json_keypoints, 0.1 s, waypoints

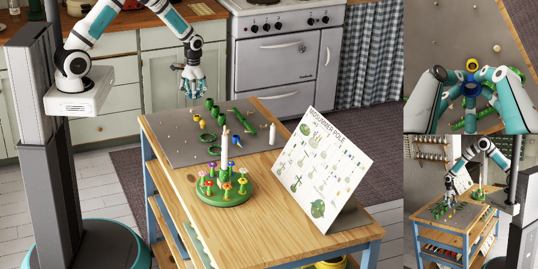R 489 318 936, 0 0 -100, 91 41 0, 28, tips 0 -22 146, 21 -7 145, 14 18 146, -13 17 146, -20 -7 145. Base. Camera 740 -1981 2073, -8 86 -50, 100 9 -1
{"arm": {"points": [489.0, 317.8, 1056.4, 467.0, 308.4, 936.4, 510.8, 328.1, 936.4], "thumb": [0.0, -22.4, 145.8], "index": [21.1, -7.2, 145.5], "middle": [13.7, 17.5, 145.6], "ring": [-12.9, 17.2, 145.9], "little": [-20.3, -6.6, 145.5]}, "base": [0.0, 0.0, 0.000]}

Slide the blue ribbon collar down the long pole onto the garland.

{"arm": {"points": [519.2, 232.2, 1096.2, 503.9, 225.1, 976.2, 534.7, 238.9, 976.2], "thumb": [0.0, -11.4, 140.7], "index": [6.2, -2.9, 137.5], "middle": [2.7, 4.7, 136.8], "ring": [-2.9, 5.2, 137.9], "little": [-5.3, -1.8, 137.4]}, "base": [0.0, 0.6, 0.000]}
